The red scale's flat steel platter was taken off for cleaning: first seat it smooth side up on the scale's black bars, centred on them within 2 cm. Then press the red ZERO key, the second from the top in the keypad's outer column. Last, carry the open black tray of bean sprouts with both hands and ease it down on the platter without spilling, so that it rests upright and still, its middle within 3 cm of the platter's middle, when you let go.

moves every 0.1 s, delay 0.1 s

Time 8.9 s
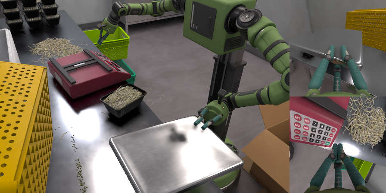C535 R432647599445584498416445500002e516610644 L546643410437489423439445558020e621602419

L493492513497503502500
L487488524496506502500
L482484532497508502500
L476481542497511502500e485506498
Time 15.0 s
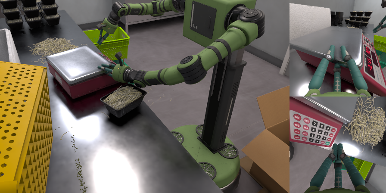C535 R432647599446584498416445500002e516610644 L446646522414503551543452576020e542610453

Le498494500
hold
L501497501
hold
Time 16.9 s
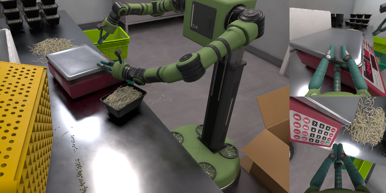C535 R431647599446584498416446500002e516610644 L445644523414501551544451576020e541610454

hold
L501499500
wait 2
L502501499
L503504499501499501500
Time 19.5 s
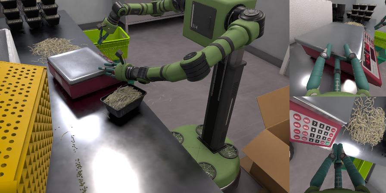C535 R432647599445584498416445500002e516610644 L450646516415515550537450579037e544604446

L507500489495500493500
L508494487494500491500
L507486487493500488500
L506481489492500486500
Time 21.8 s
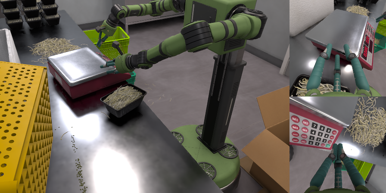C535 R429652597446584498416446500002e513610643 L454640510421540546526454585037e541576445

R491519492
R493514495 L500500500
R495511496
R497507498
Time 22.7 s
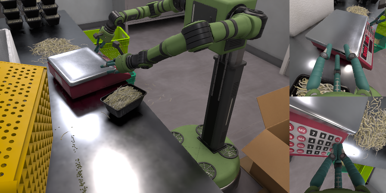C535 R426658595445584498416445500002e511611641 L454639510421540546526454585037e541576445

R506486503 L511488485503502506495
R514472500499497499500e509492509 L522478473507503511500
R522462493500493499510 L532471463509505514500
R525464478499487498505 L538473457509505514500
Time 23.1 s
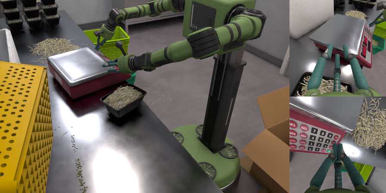C535 R429651595446584496416446498002e513609643 L459634504419530550533452581032e551582434

R523474464499483498506 L540479453507506512496
R519484454499480498500 L540494452502506506500
R517488450498479498506 L540509449498506500500
R518489447498478497500 L541524448493506493500
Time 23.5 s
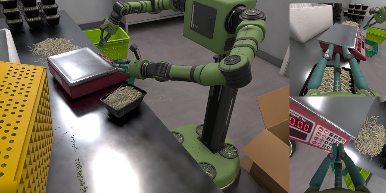C535 R437644582450585484417447481009e511605644 L473629488420520557543452577028e576600421

R520489445498477497500 L542536450489506488497
R521490445498477497500e477488488 L539543455487505485500
R521492445498476497504e479511481 L534546462486505483500
R520494444497476497500e480530474 L527542469487504484500
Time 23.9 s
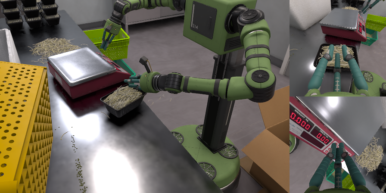C535 R444640564458586471423449461014e504600640 L486642473428539557540456580025e592605418

R520495443497476497503e479535469 L520533477490503487500
R520496443497476497500 L513521485493502492500
R521497444498476497500 L507511492
R521498444498476497500
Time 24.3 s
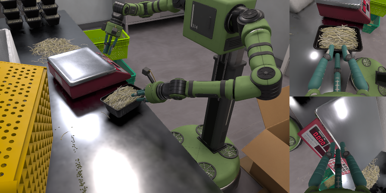C535 R450639546471586459434451443017e496611629 L492651467435552555538459583025e594603417

R521500445498476498505 L500501499500500499500
R521501445497476498500
R521503445497477498500
R521504444497477497500
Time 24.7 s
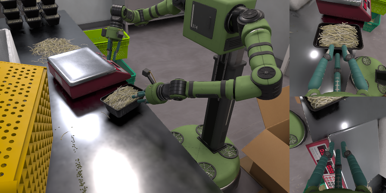C535 R458639528486586450451451428022e490617616 L492651466435553555537459583025e594602417

R519507443498477497503
R512514445498480498500
R502524449499486499500
R494529459499492499500
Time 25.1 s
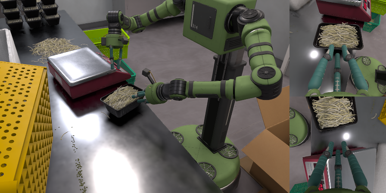C535 R462643509501585447467450420025e486622600 L492651466435553555537459583025e594602417

R490527471
R492518483
R495509492
hold
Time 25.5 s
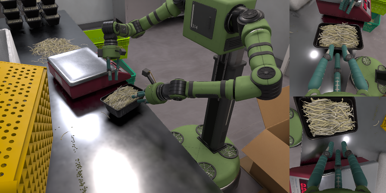C535 R460650501503585447470450419025e486624592 L492651466435553555537459583025e594602417

R499501500
hold
hold
hold
R500501500 L500501500
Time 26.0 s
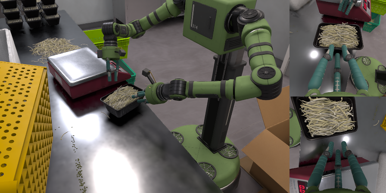C535 R460651501503585447469450419025e486624592 L492651466435553555537459583025e594602417

R499508497 L500508501
R498518494e505509494 L500517501
R497530489 L500530501
R497537485 L499537501
R499537482 L496534502
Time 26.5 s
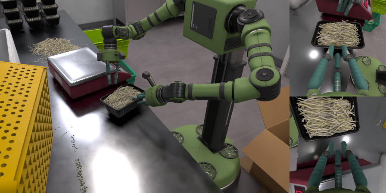C535 R459657499503585447469450419025e487627590 L492657467435553555537459583025e593607419

R502531482 L493524505
R505520485 L491513506
R506510489 L491506507
R505504493
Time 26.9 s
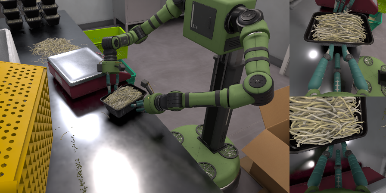C535 R460666494503585447469450419025e489630585 L489665468435553555537459583025e590611421

hold
L498500502
hold
hold
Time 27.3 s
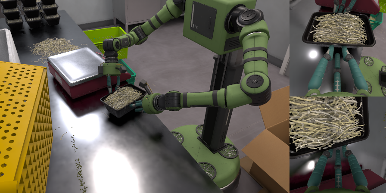C535 R460667493503585447469450419024e489630585 L489665469435553555537459583025e589611421

hold
R501493499 L499494501
R501486499 L499487501
R501477499 L499477501
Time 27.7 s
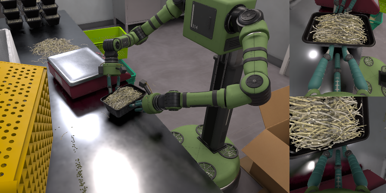C535 R461666493503585447469450419024e489630585 L488664469435553555537459583025e589610421

R501472499 L499472501
R501473499 L500473501
R501477499 L500477501
R501485500
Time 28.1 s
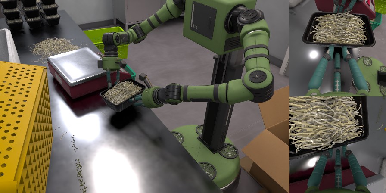C535 R461658492502585447469450419024e487627584 L488656469435553555537459583025e589605419

L499492501
hold
hold
hold
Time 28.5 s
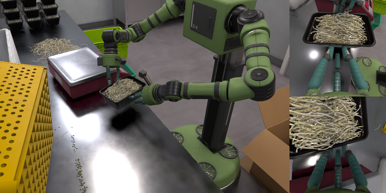C535 R461656493503585447469450419025e486626584 L488655469435553555537459583025e590604418

L500499500
R499496500 L499496501
R498490502 L497490503
R495481505e496494500 L494481506
R492472509e494490501 L491471509
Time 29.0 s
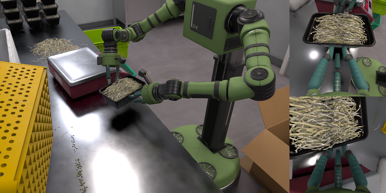C535 R460653493503585447469450419025e485625585 L488652470435553555537459583025e589603418

R488463513500501500500e491486503 L487462513500501500500
R483455518e488480505 L482454517
R477452525 L476453524500502500500
R470455532500501500500 L468456531
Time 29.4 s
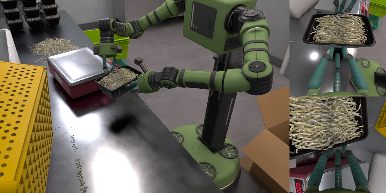C535 R455640498502585447469450419025e482620586 L482638475436553556538459583025e583596418

R463464540500502500500 L461465538500502500500
R457477545500503500500 L455476543500502500500
R454488549 L452487547
R453495550500502500500 L451495548500502500500
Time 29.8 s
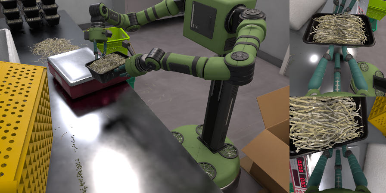C535 R442630512501585447467450420024e479612593 L469629488438553557540459582025e566592423

R453499550500502500500 L451499548500502501500
R453501550500503500500 L451500548500502501500
R453502550500503501500e496487508 L451501548500502501500
R453502550500503501500e495486503 L451501548500502500500
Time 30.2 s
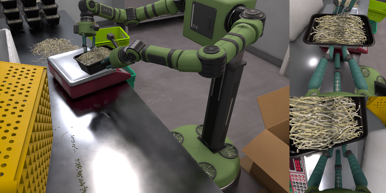C535 R426630528500585447464450421024e478608598 L452629503439553559543459581025e548593437

R453502550 L451501547500502500500
R454502549501503500500 L451501546500502500500
R457503546 L454502543
R461505541501503500500 L460505539500501501500
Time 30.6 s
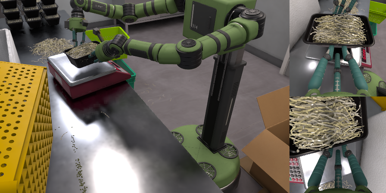C535 R410631544498584446462450422025e476601596 L436629519441553561545459580025e534595458

R471511531 L470510530500501501500
R482517519 L482517518
R492520509 L492520508
R497518502501500501500 L497518502
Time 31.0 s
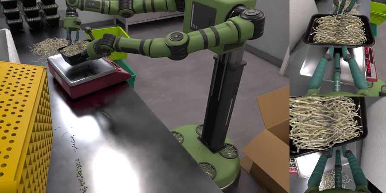C535 R403635553498584446461450423025e473594591 L428634527442553561546459579025e529598475

R499514500 L499514500
R500512500 L500511500
R500509500 L500508500
hold
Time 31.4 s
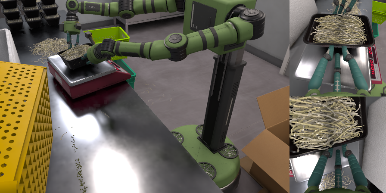C535 R402639553497585447461450422024e474595591 L428638527441553561546459579025e529600477

hold
hold
hold
hold
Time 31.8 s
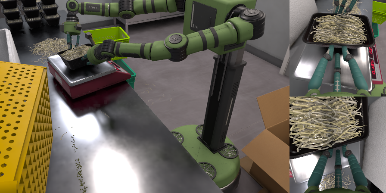C535 R402640553497585447461450423024e474595591 L428638526441553561546459579025e529600477

L500501500
R496500503 L504501496
R493499508500500500510 L508500492500500500509
R493493516e494464478 L516494489
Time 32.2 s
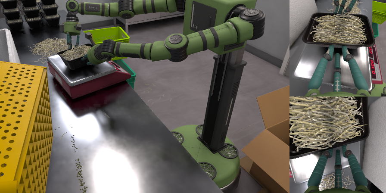C535 R401640554497585447461450423026e473593588 L429638526441553561546459579030e530601474

R497485523501500500529e497474495 L522485490500500500525
R501472531e501487517 L532472495
R506462540500500500529 L540461501500500500529
R508455545 L545456504e515455451
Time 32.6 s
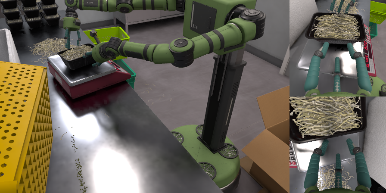C535 R401633563497585447462450422066e472586590 L437631523440553561546460579066e534596459

R511455543500500500516 L546455505500501499516e515452460
R509462535 L538463504
R507471526 L529471502
R504484515 L516484502
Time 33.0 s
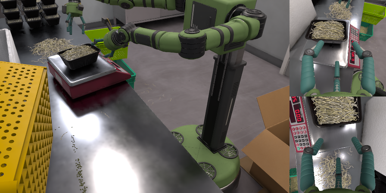C535 R404619575497585447462450422082e474583600 L451618525441553561546460579082e539582447

L507492501
hold
R500500500
hold
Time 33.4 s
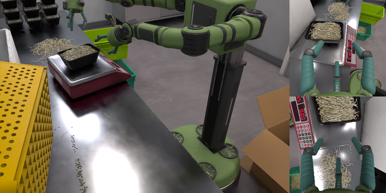C535 R404618577497585447462450422082e474582601 L452616525441553561546459579082e540580446

hold
R500500500
hold
hold
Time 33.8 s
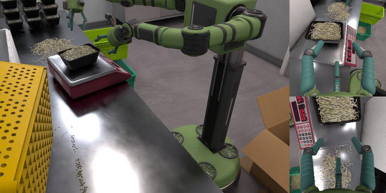C535 R404617577497585447462450422082e474582601 L452616525441553561546459579082e540580446

hold
hold
hold
hold
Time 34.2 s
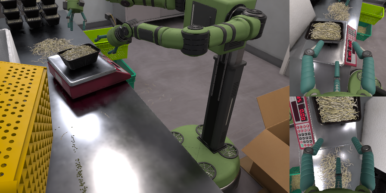C535 R404617577497585447462450422082e474582601 L452616525441553561546459579082e540580446

done
